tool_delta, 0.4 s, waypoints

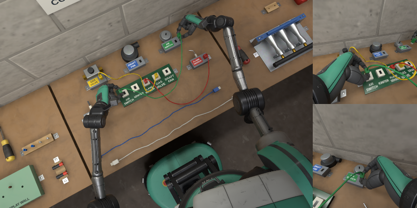R 111 983 545, -52 81 -27, -47 -1 88, 6, tips 15 31 125, 16 58 126, 7 45 62, -10 43 56, -22 42 51. L -162 983 267, 52 80 28, 48 0 -88, 5, tips 15 -33 124, 16 -60 125, 6 -45 63, -11 -43 56, -22 -42 51. Base. Camera 1070, 0 98 21, 100 0 0

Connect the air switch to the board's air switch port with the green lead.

R500501518500500501494t502517495i503483493r500499500l501500500 L502500517501500500495t501486496i502514495m500500500r500500500l501501501 B500500500
